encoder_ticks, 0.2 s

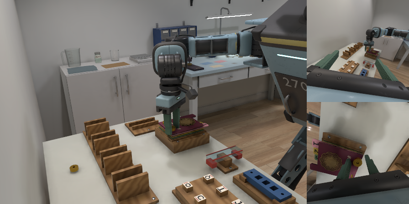R joints 120 35 -90 97 -91 89 -61, 533 -161 74, -1 1 -100, 84 54 0, 42. L joints 8 72 39 127 -41 45 -60, 432 292 286, 47 -87 -13, -88 -45 -17, 110. Torso joints 343. Base. Camera 890 516 451, -37 -86 -35, -91 42 -6
3411,2450,1026,3153,1014,3063,1357,42,2135,2869,2488,3489,1581,2556,1365,110,343,0,0,2048

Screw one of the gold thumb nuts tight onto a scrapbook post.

3418,2451,1013,3155,1015,3055,1023,42,2135,2870,2486,3489,1581,2555,1365,110,344,0,0,2048
